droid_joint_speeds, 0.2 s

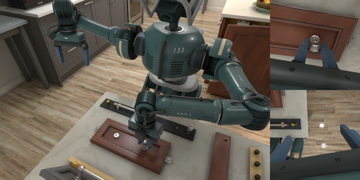R joints 152 73 -116 117 -62 106 -149, 335 -325 238, 13 4 -99, 24 -97 -1, 110. L joints 95 25 -91 98 95 -90 -110, 446 64 49, 0 0 -100, 5 100 0, 29. Torso joints 254. Base. Camera 785 215 627, -67 -37 -65, -47 88 -2

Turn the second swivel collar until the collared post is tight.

[0.00, 0.00, 0.00, 0.00, 0.00, 0.00, 0.00, 0.00, -0.01, 0.01, 0.01, 0.00, 0.00, 0.00, 1.93, 0.69, 0.000, 0.000, 0.000, 0.00]
